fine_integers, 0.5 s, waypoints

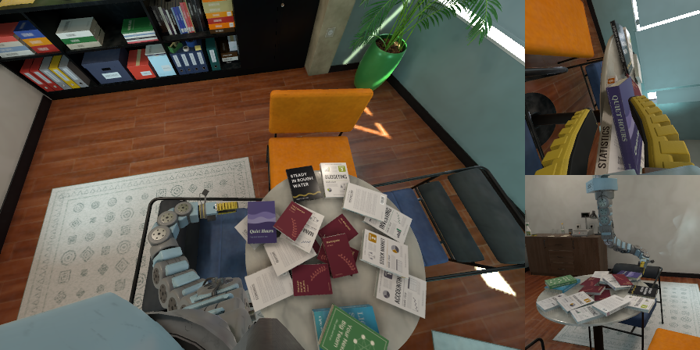R 290 244 794, 79 -56 -26, 23 -13 97, 44. Base. Camera 260 40 1611, 26 26 -93, 70 -71 0
29045,24428,79409,16588,8906,6491,4448,0,0,0

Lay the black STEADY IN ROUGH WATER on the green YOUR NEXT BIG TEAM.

32367,22026,78046,15877,8480,6770,4366,-4,-7,0
